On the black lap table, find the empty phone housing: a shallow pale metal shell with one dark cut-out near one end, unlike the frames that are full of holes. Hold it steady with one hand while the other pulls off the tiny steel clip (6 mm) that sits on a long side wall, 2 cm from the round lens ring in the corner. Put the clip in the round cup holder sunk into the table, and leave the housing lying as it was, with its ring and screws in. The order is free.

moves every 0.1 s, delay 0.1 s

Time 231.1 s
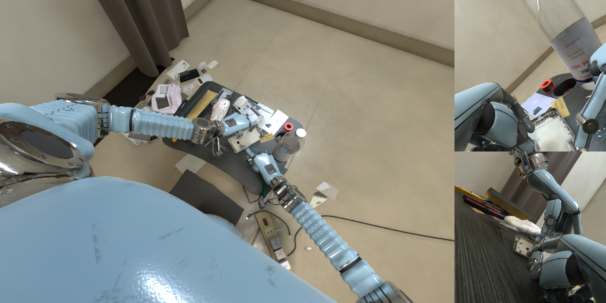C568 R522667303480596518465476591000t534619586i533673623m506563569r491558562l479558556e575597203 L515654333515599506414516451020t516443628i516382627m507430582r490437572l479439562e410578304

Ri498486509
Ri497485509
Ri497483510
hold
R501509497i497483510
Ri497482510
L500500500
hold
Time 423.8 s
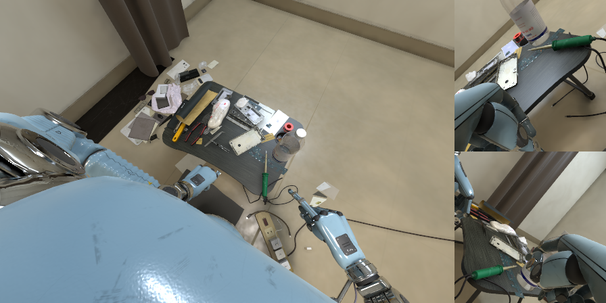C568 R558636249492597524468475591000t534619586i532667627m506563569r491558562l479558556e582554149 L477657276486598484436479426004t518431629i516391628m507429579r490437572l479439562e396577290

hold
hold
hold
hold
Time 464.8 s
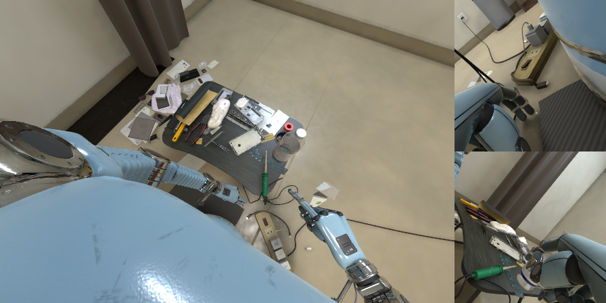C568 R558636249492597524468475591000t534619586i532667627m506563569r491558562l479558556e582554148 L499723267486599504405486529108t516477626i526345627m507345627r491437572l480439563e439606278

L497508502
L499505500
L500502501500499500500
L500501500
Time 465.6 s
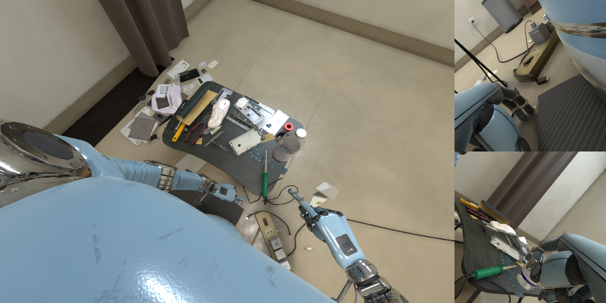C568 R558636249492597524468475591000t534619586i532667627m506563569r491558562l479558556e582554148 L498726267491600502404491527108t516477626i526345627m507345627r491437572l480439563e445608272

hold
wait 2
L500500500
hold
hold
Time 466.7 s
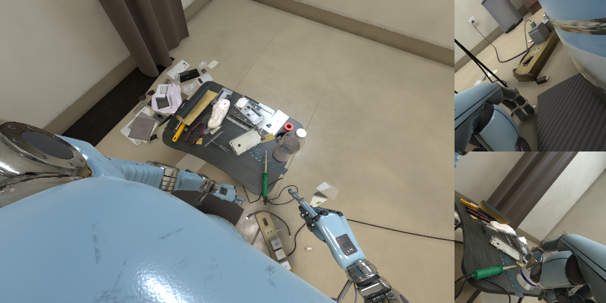C568 R558636249492597524468475591000t534619586i532667627m506563569r491558562l479558556e582554148 L498727268491600502404491527108t516477626i526345627m507345627r491437572l480439563e447608271

Lm500499500
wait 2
L500501500
L500502500
Lm501499501
hold
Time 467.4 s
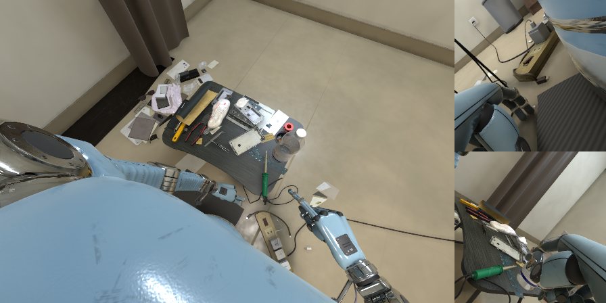C568 R558636249492597524468475591000t534619586i532667627m506563569r491558562l479558556e582554148 L498727268492600502404492527108t516477626i526345627m507345627r491437572l480439563e448608271

hold
Lm500498501
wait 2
L500503499
L500504499
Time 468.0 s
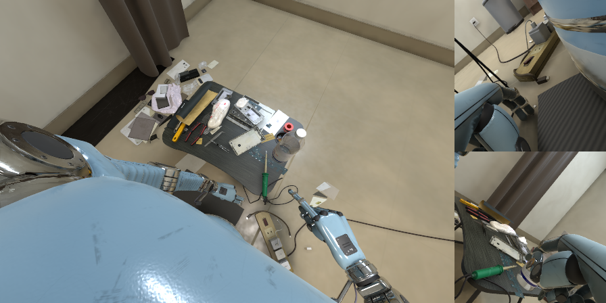C568 R558636249492597524468475591000t534619586i532667627m506563569r491558562l479558556e582554149 L498727268492600502404492527108t516477626i526345627m507345627r491437572l480439563e448608271

Lm499498500
hold
hold
Lm500497501
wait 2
L500500501
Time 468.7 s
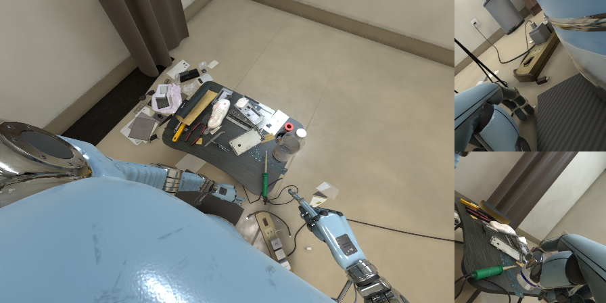C568 R558636249492597524468475591000t534619586i532667627m506563569r491558562l479558556e582554149 L498727268493600502404493527108t516477626i526345627m507345627r491437572l480439563e450609270

L501496502501501503500
L502489502502502506500m500497500
L502483501502504508500m500500499
L502480500502506509500m500502499
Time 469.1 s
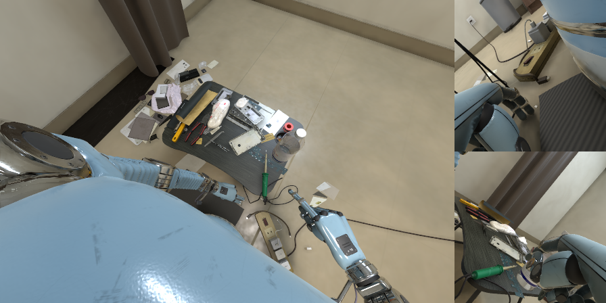C568 R558636249492597524468475591000t534619586i532667627m506563569r491558562l479558556e582554148 L498725268489599504405488528108t516477626i526345627m507342628r491437572l480439563e442607275

L502482501503506509500
L499489501502504506500
hold
hold
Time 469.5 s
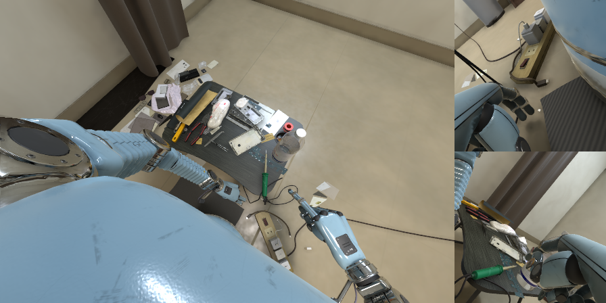C568 R558636249492597524468475591000t534619586i532667627m506563569r491558562l479558556e582554148 L498718269477597509409476534108t516477626i526345627m507344627r491437572l480439563e440600291

R500500499
hold
R500500500 Lt517488503i500491496m500496500r500500501
Lt547461495i501477488m500480497r499496522l500500506
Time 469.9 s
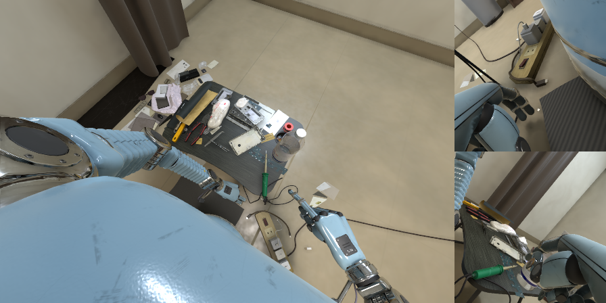C568 R558636249492597524468475591000t534619586i532667627m506563569r491558562l479558556e582554148 L498718269477597509409476535108t517477626i526344627m507344627r491437572l480439563e440600291

Lt561431473i502466478m499457485r495454557l496484536
Lt540414447i503463465m498452475r487387541l485436548
Lt496421441m498464472r491371495l470398514
Lt476450460m499482480r495409459l479409481
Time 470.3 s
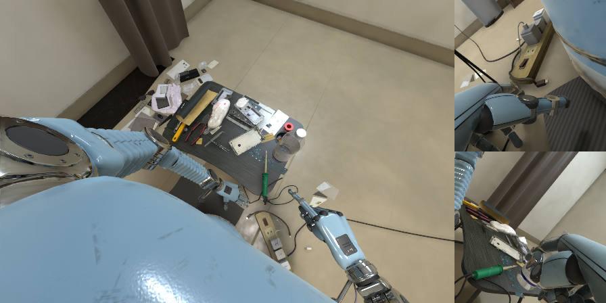C568 R558636249492597524468475591000t534619586i532667627m506563569r491558562l479558556e582554148 L498718269477597509409476535081t585395589i529302597m505294608r482356632l466401613e440600291

Lt485483487i500497495m500495492r502474479l491459477
Lt494498501i501503505m500509511r501497496l498490489
Lt495505512i502510515m500558541r502527524l500506506
Lt486510517i503525530m500625525r506596529l511551525
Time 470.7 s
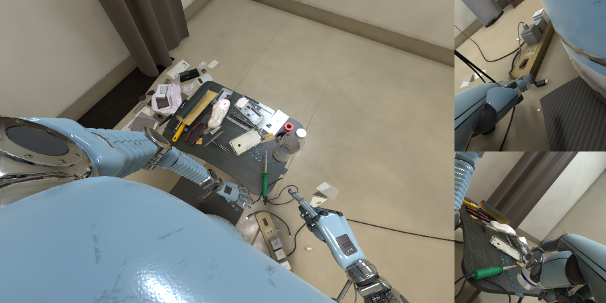C568 R558636249492597524468475591000t534619586i532667627m506563569r491558562l479558556e582554148 L498718269477597509409476535053t564364566i530299591m505292604r481304601l452334588e440600291

Lt477514517i502529530m501633468r509632482l524599503
Lt477512511i501521519m502586438r507602443l524594461
Lt487507505i500511508r503540443l518549445
Lt495504502i500506504m500504485l506510470
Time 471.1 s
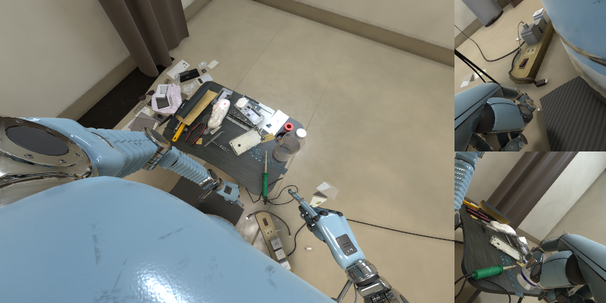C568 R558636249492597524468475591000t534619586i532667627m506563569r491558562l479558556e582554148 L498718269477597509409476534000t538378585i532328623m506436582r490441580l478439578e440600292

Lt498502502i500504503m500501492l501501493
R500500499 Lt498501501m500500493r500500497l500500497
R499504494497497498500 L500500501502502499500t498501499r500500497
R498509489494494497500 L500500502504505498500t499500499r500500497
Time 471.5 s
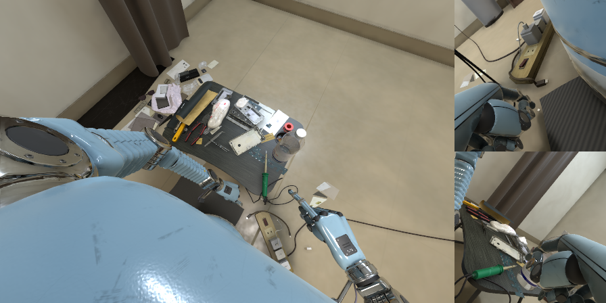C568 R558636249492597523468475591000t534619586i532667627m506563569r491558562l479558556e582554148 L498718269477597509409476535000t535381587i532333627m506438570r491442567l479442559e440600291

R497515485491491496500 L500500503506509497500r500500497l501500498
R496522482489489495500 L501500504508512495500r500500497
R493528482488489494500 L501501505508513494500
R491533483488490494500 L500502504508512495500r500499498
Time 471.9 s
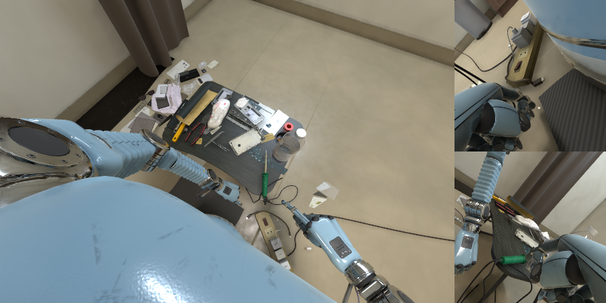C568 R556644241497600509453491588000t534619586i532667627m506563569r491558562l479558556e590549155 L499718271485597522414477545000t534381586i532333627m506438569r491443564l479442557e439601290

R491536486489492495500 L501501504509512495500
R491537489490493496500 L500501505509513494500
R489538492491495497500 L500501505509513494500
R488539494492496497500 L500501505508512495500
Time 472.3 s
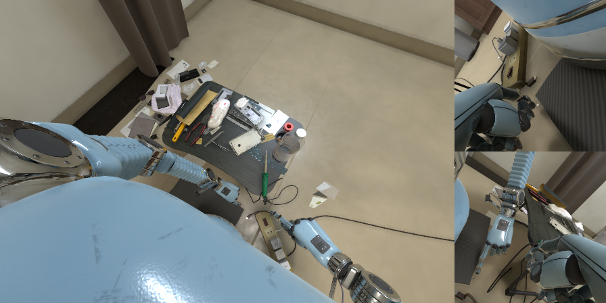C568 R553661235504600493444508582000t534619586i532667627m506563569r491558562l479558556e597553167 L500719274499593535422477558000t534381586i532333627m506438569r491442563l479442557e437602287

R487539496493497498500 L500501504507509496500
R487538498494499498500 L500501503505507497500e497503491
R486538499494500498500
R486539501495500498500
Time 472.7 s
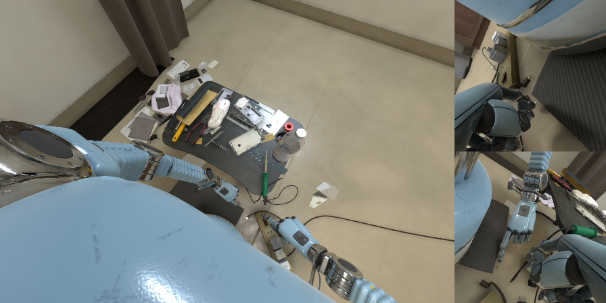C568 R547678233508598483442518579000t534619586i532667627m506563569r491558562l479558556e597565177 L500719276509590543429475566000t534381586i532333627m506438569r491442563l479442557e435603284

R486539502496501499500
R486539503496502499500
R486538505497503499500
R485538506498503499500
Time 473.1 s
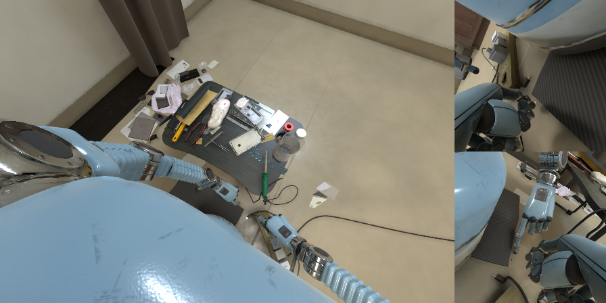C568 R541696234509597477443524579000t534619586i532667627m506563569r491558562l479558556e590580184 L500719276509590543429475566000t534381586i532333627m506438569r491442563l479442557e435603283

R485538506498503499500
R487537508499503500500
R490531509500503500500
R491524507500502499500
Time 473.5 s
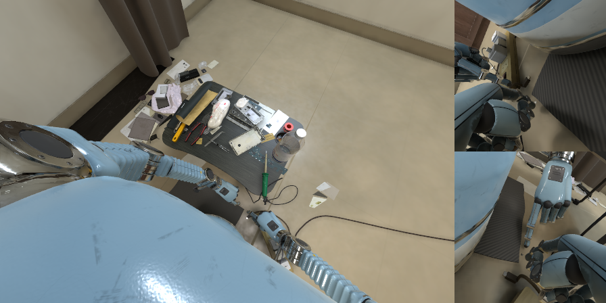C568 R535713237508596474447526581000t534619586i532667627m506563569r491558562l479558556e577593190 L500719276509590543429475566000t534381586i532333627m506438569r491442563l479442557e435603283

R494517506500501499500
R496512504
R498506503500501500500
R500501501
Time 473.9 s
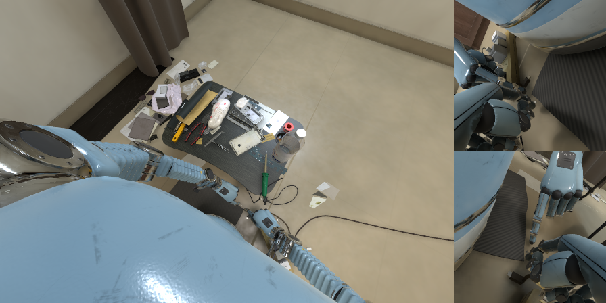C568 R533720239508596474448526581000t534619586i532667627m506563569r491558562l479558556e569600193 L500719276509590543429475566000t534381586i532333627m506438569r491442563l479442557e435603283

hold
hold
R498502502 L501502500
R496504503 L502504499
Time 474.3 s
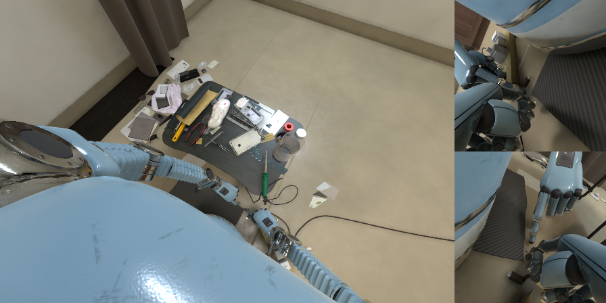C568 R533720239508596474449526582000t534619586i532667627m506563569r491558562l479558556e568600193 L500719276509590543429475566000t534381586i532333627m506438569r491442563l479442557e435603283

R496505504 L502505498
R497505504 L501505498
R497505504 L501504499
R498504503 L501503500
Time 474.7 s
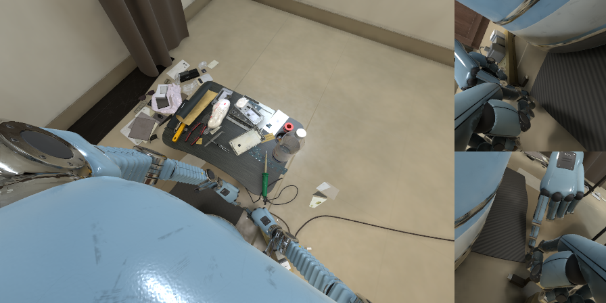C568 R531722241508596474449526582000t534619586i532667627m506563569r491558562l479558556e566602195 L501721275509590543429476566000t534381586i532333627m506438569r491442563l479442557e437605281

R498502502
R499501501 L501501500
hold
hold
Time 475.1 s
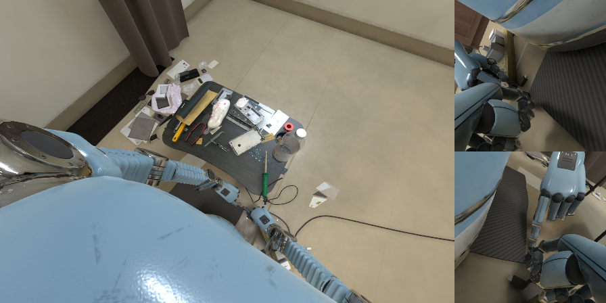C568 R531723241508596474449526582000t534619586i532666627m506563569r491558562l479558556e564603197 L502722275509590543429476566000t534381586i532333627m506438569r491442563l479442557e439605279

hold
L499501500
R500501500
hold
hold
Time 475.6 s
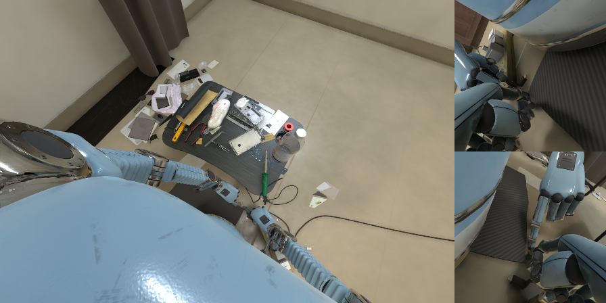C568 R531724241508596474449526582000t534619586i532666627m506563569r491558562l479558556e564603197 L501722275509590543429475566000t534381586i532333627m506438569r491442563l479442557e439605279

hold
R500501500 L500501500
hold
Ri500501500
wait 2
R499501500 L501500500
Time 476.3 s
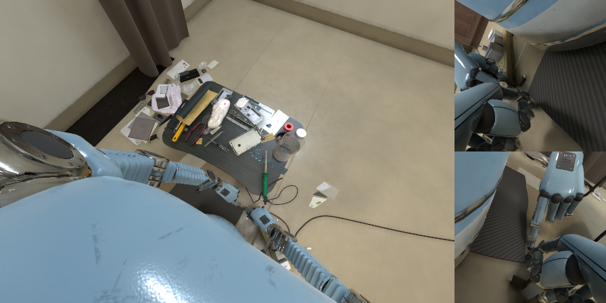C568 R531724241507596474449526582000t534619586i532667627m506563569r491558562l479558556e563603197 L501723275509590543429475566000t534381586i532333627m506438569r491442563l479442557e439606279

R499502500
hold
hold
hold
R500502500 L500501500
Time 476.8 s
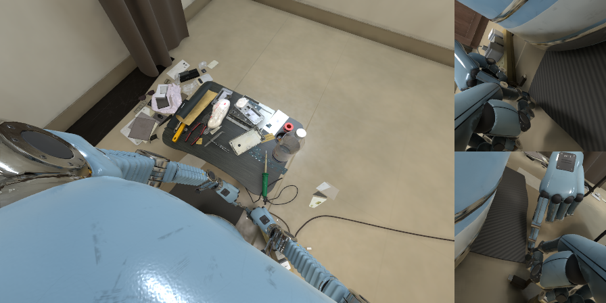C568 R531724242507596475449525582000t534619586i532666628m506563569r491558562l479558556e563603197 L501723275509590543429476566000t534381586i532333627m506438569r491442563l479442557e440606278

Ri500501499
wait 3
R500502500
R500503500
hold
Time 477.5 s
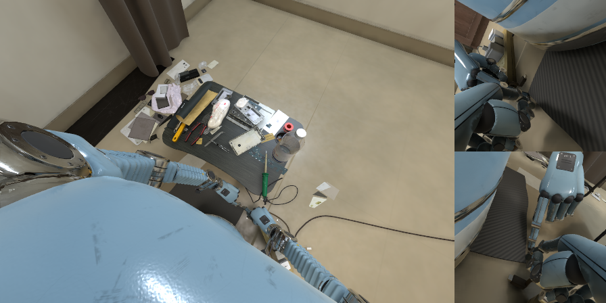C568 R531724241507596475449525582000t534619586i532667627m506563569r491558562l479558556e563603197 L502723275509590543429476566000t534381586i532333627m506438569r491442563l479442557e440606278

hold
hold
hold
R500503500
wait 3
R500501500i500502499
R499500500
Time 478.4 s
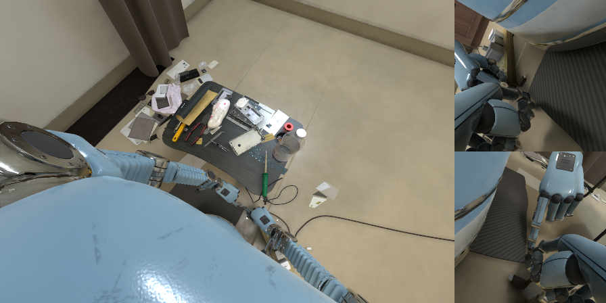C568 R531724242506597475448525582000t534619586i532666627m506563569r491558562l479558556e562603197 L502723275509590543429476566000t534381586i532333627m506438569r491442563l479442557e440606278

R499499500
R500499500
R500499500 Li500500501
hold
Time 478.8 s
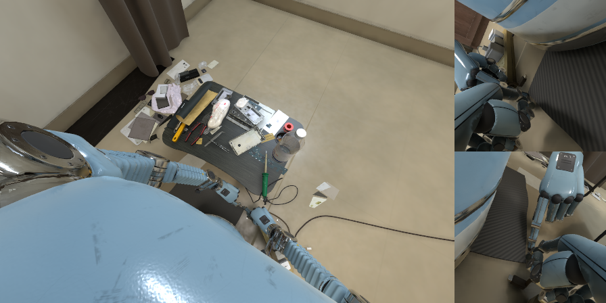C568 R531724241507596474449526582000t534619586i532668626m506563569r491558562l479558556e563603197 L501723275509590543429476566000t534381586i532333627m506438569r491442563l479442557e440606278

Ri500500501
Ri500499501 L500501500501500500500i500499499
Li500498499
Ri500498500 Li500498499
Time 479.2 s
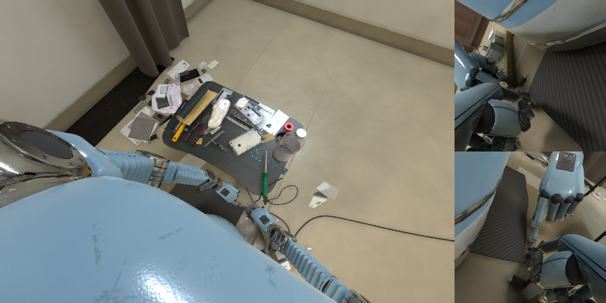C568 R531723241508596474449526582000t534619586i532668627m506563569r491558562l479558556e564603197 L501723275510590543429476566000t534381586i532333628m506438569r491442563l479442557e440606278

Li500499499
Li500501500
R500500500500499500500 Li500501500
R501499500501497499500 L499500500499499501500i501500499
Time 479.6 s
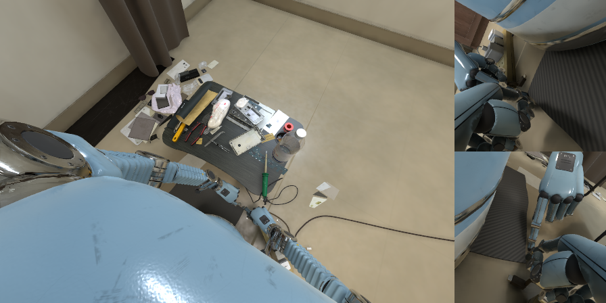C568 R531723241508596474449526582000t534619586i532667627m506563569r491558562l479558556e564603197 L501723275510590543429476566000t534381586i531332627m506438569r491442563l479442557e440606278

R503498501502495499500 L498499500498497501500i501501500
R506498501503492499500 L497498501496494502500
R509497502505489498500 L496497501494492502500
R509497502507487497500e502499499 L495496501493491502500
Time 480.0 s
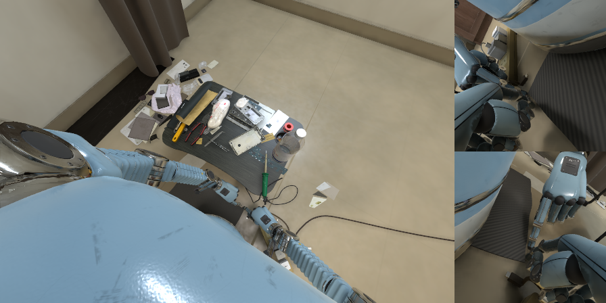C568 R533723242512597479441524577000t534619586i532666627m506563569r491558562l479558556e565602198 L500723275505592539425477563000t534381586i532333627m506438569r491442563l479442557e439605279

R509498504507486497500 L494497499492491503500
R509499503506486498500 L495499500492491503500
R508499503506487498500 L495500500493492502500
R506500503504491498500 L496500500495494501500
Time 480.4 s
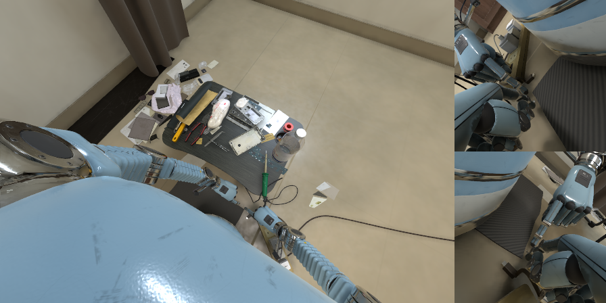C568 R537722244519598492427519566000t534619586i532666627m506563569r491558562l479558556e566602199 L497722274497596528418481554000t534381586i532333627m506438569r491442563l479442557e437604281

R503500502503494499500 L498500500497496501500
L499500500498498501500
L499500500
R500500500
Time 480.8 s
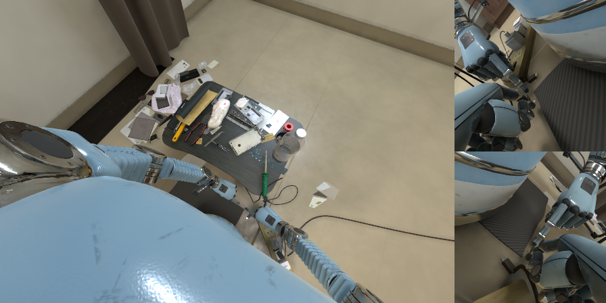C568 R538722245520598497422518561000t534619586i532666627m506563569r491558562l479558556e566602200 L497722274494597524416482551000t534381586i532333627m506438569r491442563l479442557e437604281

hold
L500500499
R500502501 L501502498
R499504501 L502504498
R498505501 L503504497
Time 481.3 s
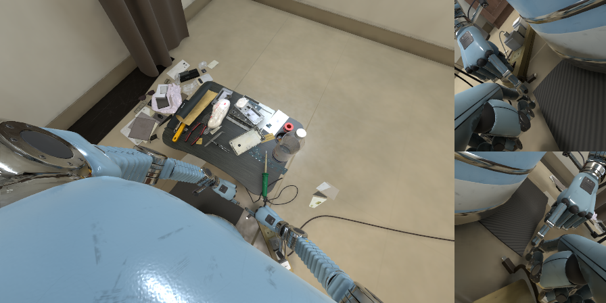C568 R538723245520598497422518561000t534619586i532666627m506563569r491558562l479558556e566602200 L497723274494597524416482551000t534381586i532333627m506438569r491442563l479442557e438605281

R498505502 L503504497
R499504502 L502503498
R499502501 L501502499
L501501499
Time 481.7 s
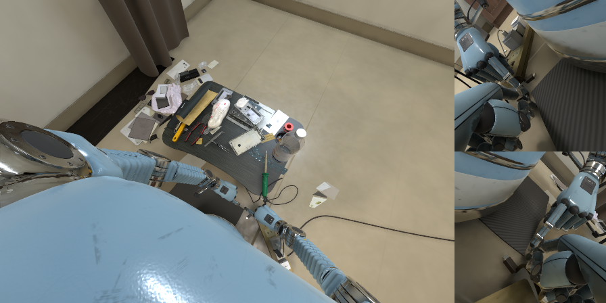C568 R538725246520598497423517561000t534619586i532666627m506563569r491558562l479558556e562604202 L498724273494597524416482551000t534381586i532333627m506438569r491442563l479442557e440606279

hold
hold
hold
R501501500
L500501500
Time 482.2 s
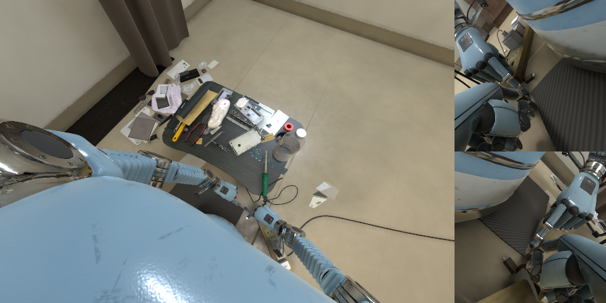C568 R538725246520598497423518561000t534619586i532666627m506563569r491558562l479558556e562604202 L498725272494597524416482551000t534381586i532333627m506438569r491442563l479442557e441606278

hold
hold
R500500500 Li499500500
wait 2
R500501500
